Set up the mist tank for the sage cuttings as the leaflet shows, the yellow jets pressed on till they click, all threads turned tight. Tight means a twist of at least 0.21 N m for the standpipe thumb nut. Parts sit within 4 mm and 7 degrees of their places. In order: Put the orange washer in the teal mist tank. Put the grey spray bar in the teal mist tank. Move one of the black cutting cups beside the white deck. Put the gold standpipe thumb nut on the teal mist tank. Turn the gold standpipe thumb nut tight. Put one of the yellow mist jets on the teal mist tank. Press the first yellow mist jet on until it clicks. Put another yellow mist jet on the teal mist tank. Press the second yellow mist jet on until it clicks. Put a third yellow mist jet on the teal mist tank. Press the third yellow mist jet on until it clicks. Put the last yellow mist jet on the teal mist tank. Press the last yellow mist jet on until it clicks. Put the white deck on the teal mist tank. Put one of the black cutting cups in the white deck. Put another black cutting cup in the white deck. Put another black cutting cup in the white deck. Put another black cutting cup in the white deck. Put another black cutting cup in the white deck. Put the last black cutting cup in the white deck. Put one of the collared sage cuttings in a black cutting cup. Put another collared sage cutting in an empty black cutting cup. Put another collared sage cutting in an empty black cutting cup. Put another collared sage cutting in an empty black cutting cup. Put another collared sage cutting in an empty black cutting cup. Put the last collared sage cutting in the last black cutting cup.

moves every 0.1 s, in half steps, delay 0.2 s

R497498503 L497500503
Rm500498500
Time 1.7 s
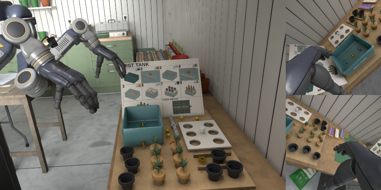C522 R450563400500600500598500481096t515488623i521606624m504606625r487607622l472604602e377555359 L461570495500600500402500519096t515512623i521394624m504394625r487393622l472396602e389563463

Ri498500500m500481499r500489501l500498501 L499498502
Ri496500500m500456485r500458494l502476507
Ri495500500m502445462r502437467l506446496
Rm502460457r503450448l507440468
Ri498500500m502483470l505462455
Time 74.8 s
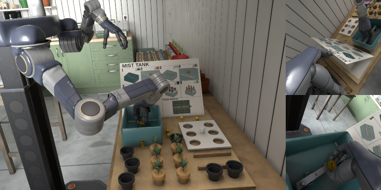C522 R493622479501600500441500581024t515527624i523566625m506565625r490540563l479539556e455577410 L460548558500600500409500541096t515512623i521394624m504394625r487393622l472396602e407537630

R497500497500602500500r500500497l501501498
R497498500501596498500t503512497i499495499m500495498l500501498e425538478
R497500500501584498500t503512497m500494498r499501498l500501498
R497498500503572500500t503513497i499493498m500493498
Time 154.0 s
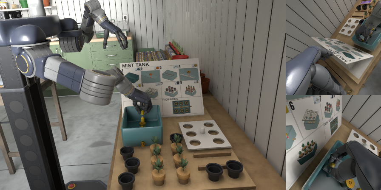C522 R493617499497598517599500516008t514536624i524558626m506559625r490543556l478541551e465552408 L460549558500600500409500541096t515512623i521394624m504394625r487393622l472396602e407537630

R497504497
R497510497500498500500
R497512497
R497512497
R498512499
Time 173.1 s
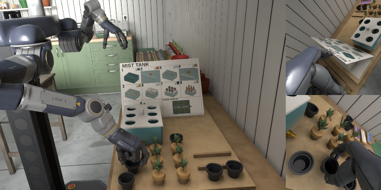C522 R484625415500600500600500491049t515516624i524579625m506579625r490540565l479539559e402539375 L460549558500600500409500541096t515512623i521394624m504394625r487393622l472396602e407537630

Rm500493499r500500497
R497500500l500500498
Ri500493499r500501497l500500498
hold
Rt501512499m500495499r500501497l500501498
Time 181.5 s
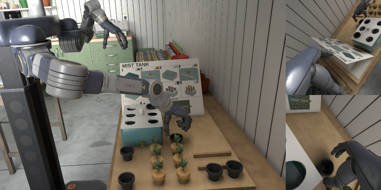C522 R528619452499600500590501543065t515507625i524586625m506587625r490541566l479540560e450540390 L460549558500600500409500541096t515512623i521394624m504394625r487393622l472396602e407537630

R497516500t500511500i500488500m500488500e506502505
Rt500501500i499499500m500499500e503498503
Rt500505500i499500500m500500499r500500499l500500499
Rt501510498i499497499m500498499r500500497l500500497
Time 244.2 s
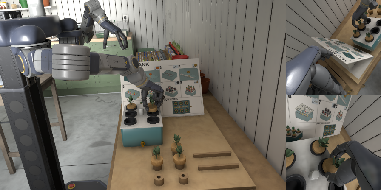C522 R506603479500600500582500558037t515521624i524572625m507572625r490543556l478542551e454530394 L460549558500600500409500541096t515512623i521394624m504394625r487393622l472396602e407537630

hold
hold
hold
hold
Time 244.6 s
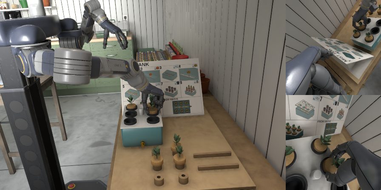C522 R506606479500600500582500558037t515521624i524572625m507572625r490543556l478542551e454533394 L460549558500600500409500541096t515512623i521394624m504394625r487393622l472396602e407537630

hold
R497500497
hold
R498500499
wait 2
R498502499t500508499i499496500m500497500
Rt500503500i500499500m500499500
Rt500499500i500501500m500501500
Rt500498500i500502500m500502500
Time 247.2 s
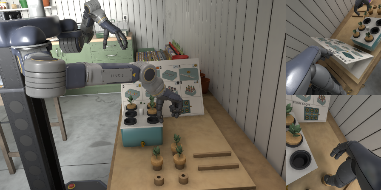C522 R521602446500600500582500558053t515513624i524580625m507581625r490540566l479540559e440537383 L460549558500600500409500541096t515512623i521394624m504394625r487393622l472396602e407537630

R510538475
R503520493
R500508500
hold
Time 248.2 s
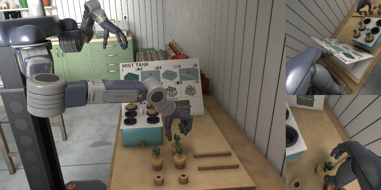C522 R526613435500600500582500558053t515513624i524580625m507581625r490540566l478539559e439547383 L460549558500600500409500541096t515512623i521394624m504394625r487393622l472396602e407537630

R496516502
R496534502500502500500e506512505
R496546502
R497548500t500504500i500496500m500496500
R497538500t500512500i499488500m500488500
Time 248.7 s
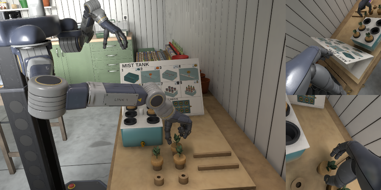C522 R526618435500600500582500557053t515513624i524580625m507581625r490540566l478539559e439548384 L460548558500600500409500541096t515512623i521394624m504394625r487393622l472396602e407537630

R500520500t500501500i499498500m500497500
R499506502t500506499i499498499m500498499r500500499l501500499
Rt501510498i500497499m500498499r500500497l501500497
Rt501513498i500494499m500494499
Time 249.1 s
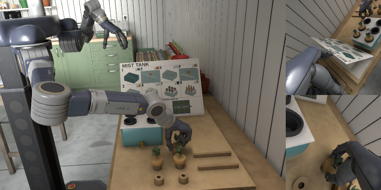C522 R526625436500600500582500557042t515518625i523574625m507574625r490540566l478539559e439553385 L460549558500600500409500541096t515512623i521394624m504394625r487393622l472396602e407537630

R498498499i500494500r500500497l501500497
Rr500500497l501501497
Ri499494499r500500497
R498496499r500500497l500500498
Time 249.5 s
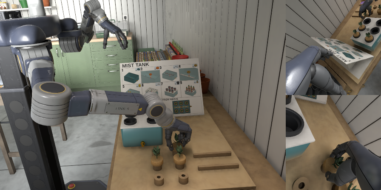C522 R526625436500600500582500557037t515522624i524573625m507574625r490540562l479539556e439553385 L460549558500600500409500541096t515512623i521394624m504394625r487393622l472396602e407537630

R497478500r500500497l500500498
R497452500e498470493
R493426505e499450492
R487410513r500501498l500501499e493442489
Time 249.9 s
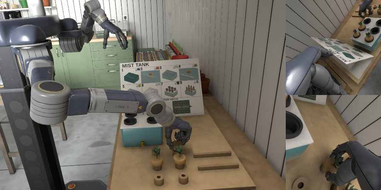C522 R526622436500600500582500557037t515521624i523573625m507573625r491540559l479540553e439552384 L461549558500600500409500541096t515512623i521394624m504394625r487393622l472396602e407537630

R470410527500498500500
R454424545500494500500
R440446559500492500500r499502499l500501499
R432468566500492500500e491458498
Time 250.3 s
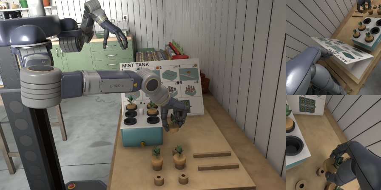C522 R522603440500600500582500558037t515521624i523573625m507573625r491541557l479541552e437541382 L460549558500600500409500541096t515512623i521394624m504394625r487393622l472396602e407537630

R429480569500492500500
R427484572500492500500
R424484572502492501500
R425486571502490501500
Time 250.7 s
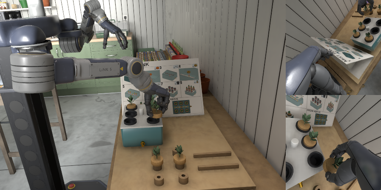C522 R507596455501600500578500563037t515521624i523573625m507573625r490542556l478542551e435531381 L460549558500600500409500541096t515512623i521394624m504394625r487393622l472396602e407537630

R427486572500490500500e523476516
R428488570500492500500e529476518
R434504563502494501500
R447520550502494501500
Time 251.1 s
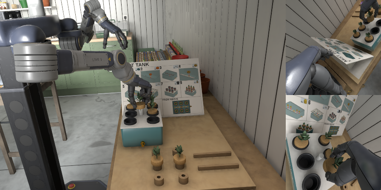C522 R491593471501600500573500568037t515521624i523573625m507573625r490542556l478542551e437526383 L460548558500600500409500541096t515512623i521394624m504394625r487393622l472396602e407537630

R469522529
R488518508
R497510500
hold
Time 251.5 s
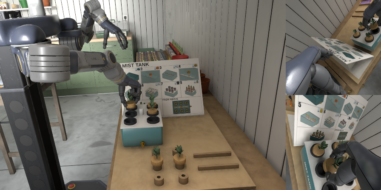C522 R482597480500600500571500570037t515521624i523573625m507573625r490542556l478542551e443528386 L460549558500600500409500541096t515512623i521394624m504394625r487393622l472396602e407537630

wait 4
R498500499
hold
R498500499
hold
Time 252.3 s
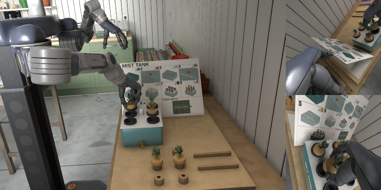C522 R482598480500600500571500570037t515521624i523573625m507573625r490542556l478542551e444529386 L460549558500600500409500541096t515512623i521394624m504394625r487393622l472396602e407537630

hold
R497516497
R495534496
R495532496e503518500
R497522497498500499500e504510501
R498516499
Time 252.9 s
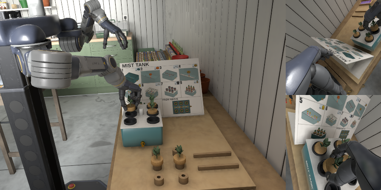C522 R482602479500600500571500570037t515521624i523573625m507573625r490542556l478542551e444533386 L460549558500600500409500541096t515512623i521394624m504394625r487393622l472396602e407537630

R497512500
hold
hold
hold
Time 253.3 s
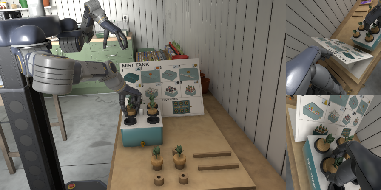C522 R481606479500600499571500570037t515521624i523573625m507573625r490542556l478542551e444535386 L460549558500600500409500541096t515512623i521394624m504394625r487393622l472396602e407537630

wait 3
R497500500
hold
hold
Rt500507499i500496500m500496499
R498502499t500502500i500499500m500499500
Rt500499500i500501500m500501500
Rt500498500i500502500m500503500
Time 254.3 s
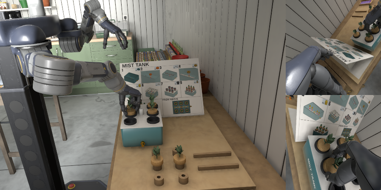C522 R481606479501600499571500570037t515521624i524573625m507573625r490542556l478542551e444535386 L460549558500600500409500541096t515512623i521394624m504394625r487393622l472396602e407537630

Rt500497500i500504500m500504500
R498498499t500496500i500505500m500505501
R498476499t500496500m500506501r500500503l500500503
R500450500m500505501r500499504l500499503
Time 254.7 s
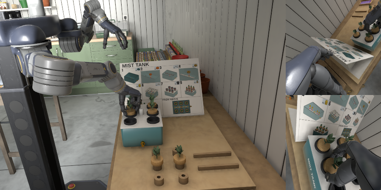C522 R481606479501600500571500570042t515519624i524575625m507575624r490542556l478542551e444535386 L460549558500600500409500541096t515512623i521394624m504394625r487393622l472396602e407537630

R500422497m500501500r500498507l501498506
R503410487t500498500i500502500m500501500l500499503e470458489
R515442456500504500500t500498500r500499504l500500503e449490474
R528488420502510501500r500500502l500500502
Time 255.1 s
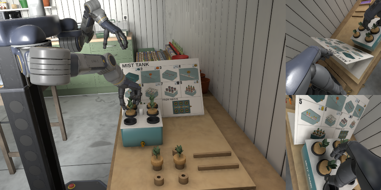C522 R482596479501600499571500570050t515515624i524579625m507580626r490541561l478540555e443527386 L461549558500600500409500541096t515512623i521394624m504394625r487393622l472396602e407537630

R536518404502512501500r500500502
R536532404500512500500
R537538406500512500500r500500501l501500501e447526480
R537538406500512500500e456522488
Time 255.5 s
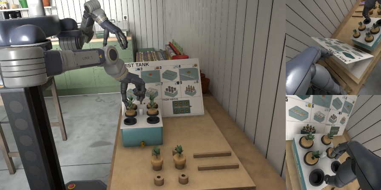C522 R487590464500600500575500566053t515513624i524581625m507581626r490540565l478540558e429529379 L460549558500600500409500541096t515512623i521394624m504394625r487393622l472396602e407537630

R535536408498510499500l500499501
R534536407498510499500l500499501
R535536405498512499500
R537536406500512500500e486530499
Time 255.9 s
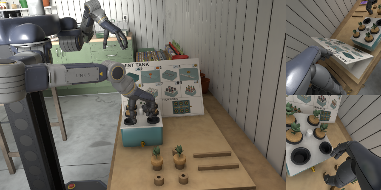C522 R496599443500600500581500559053t515513624i524581625m507581626r490540566l479540559e418535376 L460549558500600500409500541096t515512623i521394624m504394625r487393622l472396602e407537630

R533538414500510500500e494528501
R529536426498510499500
R516530454
R504520483
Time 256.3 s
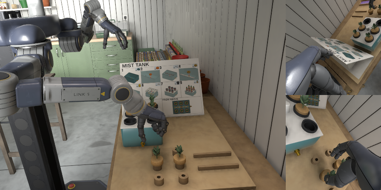C522 R504607423500600500585500552053t515513624i524581625m507581626r490540566l478539560e414542375 L460549558500600500409500540096t515512623i521394624m504394625r487393622l472396602e407537630

R500510497
hold
hold
hold
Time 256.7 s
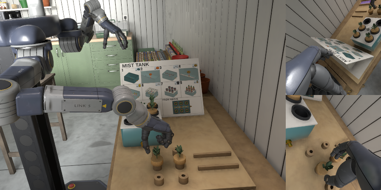C522 R506612417500600500587500550053t515513624i524581625m507581626r490540566l478539560e413547376 L460548558500600500409500541096t515512623i521394624m504394625r487393622l472396602e407537630

hold
R497516503
R497536503
R497548503502500501500e505524504
R497550500t500504500i500496500m500495500e506524505
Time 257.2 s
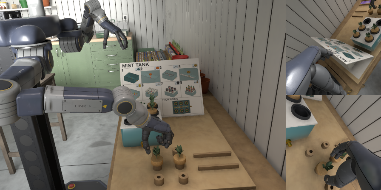C522 R506614417500600500587500550053t515513624i524581625m507581626r490540566l478539560e413547376 L460549558500600500409500541096t515512623i521394624m504394625r487393622l472396602e407537630

R497538500t500512500i500488500m500488500
R499520502t500505500i500495500m500494500
R499506502t500505499i500498500m500498499r500500499l500500499
Rt501509498i499498499m499498498r500500497l501500497
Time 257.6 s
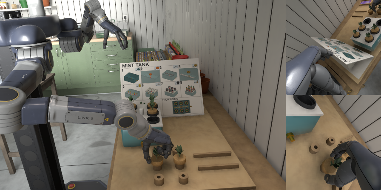C522 R506624417500600500587500550044t515517624i524576625m507576626r490540566l478539560e414553377 L461549558500600500409500541096t515512623i521394624m504394625r487393622l472396602e407537630

R497500500t501511498i499495499m499496498
Rm500495499r500500497l501501497
Ri500494499m500495499r500500497l501501497
hold
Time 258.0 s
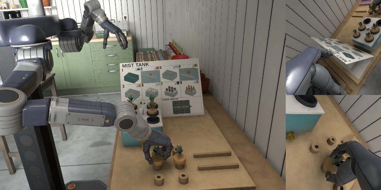C522 R506625417500600500587500550038t515521624i523574625m506574625r490540564l479539558e414553377 L460549558500600500409500541096t515512623i521394624m504394625r487393622l472396602e407537630

R499496502t500510498m500495499r500500497l500500498
R499476502l500500498
R499452502r500501497l500500498
R498428512e501454493
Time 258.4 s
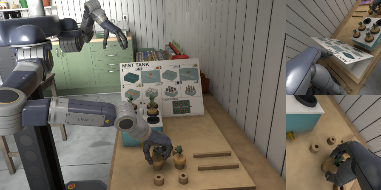C522 R506625417500600500587500550037t515521624i524573625m506573625r490540560l479540554e414553377 L460549558500600500409500541096t515512623i521394624m504394625r487393622l472396602e407537630

R497414529r500501498l500501498
R498422557
R497442580
R497460593r499501499l500501499e549458509
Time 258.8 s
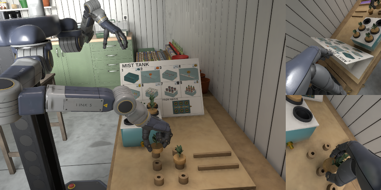C522 R506611420500600500587500550037t515522624i524573625m506573625r490541557l479540552e415545376 L460549558500600500409500541096t515512623i521394624m504394625r487393622l472396602e407537630

R498468598e557458515
R497472600e563466520
R495474599r500502499e567476525
R496478594
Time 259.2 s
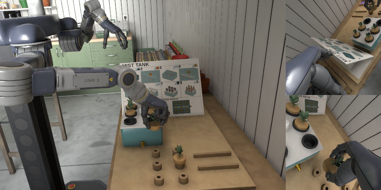C522 R506601440500600500587500550037t515522624i524573625m506573625r490541556l478542551e424535377 L460549558500600500409500540096t515512623i521394624m504394625r487393622l472396602e407537630

R496488582
R497500549
R498510519
hold
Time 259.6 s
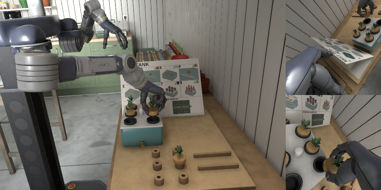C522 R506596460500600500587500550037t515522624i524573625m506573625r490543555l478542550e438531383 L460549558500600500409500541096t515512623i521394624m504394625r487393622l472396602e407537630

R497502497
hold
hold
R498518499
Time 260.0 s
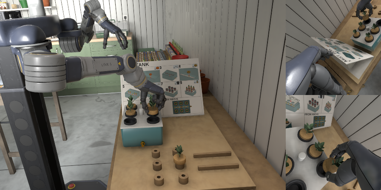C522 R505598462500600500587500550037t515522624i524573625m506573625r490543555l478542550e440532384 L460549558500600500409500541096t515512623i521394624m504394625r487393622l472396602e407537630

R498534496e503518500
R498532496e505514504
R497524497498500499500
R497516500
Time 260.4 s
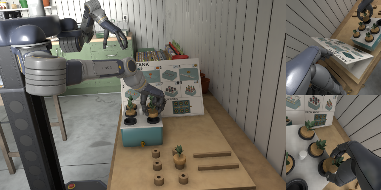C522 R505602462500600500587500550037t515522624i524573625m506573625r490543555l478542550e441535384 L460549558500600500409500541096t515512623i521394624m504394625r487393622l472396602e407537630

R497508500
R498504499
hold
hold
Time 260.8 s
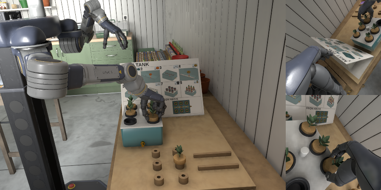C522 R505606462500600499587500550037t515522624i524573625m506573625r490543555l478542550e441537384 L460549558500600500409500541096t515512623i521394624m504394625r487393622l472396602e407537630

hold
R497500500t500505500i499497500m500498500
R497502500t500501500i500499500m500499500
Rt500499500i500502500m500502500
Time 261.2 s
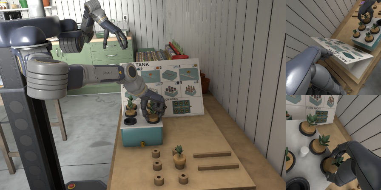C522 R505606462500600500587500550037t515522624i524573625m506573625r490543555l478542550e441537384 L460549558500600500409500541096t515512623i521394624m504394625r487393622l472396602e407537630

Rt500498500i500503500m500503500
Rt500497500i500504500m500505500
R500498497t500501500i500499500m500501501
R504490488t500495500i500504500m500506501r500499502l500499501
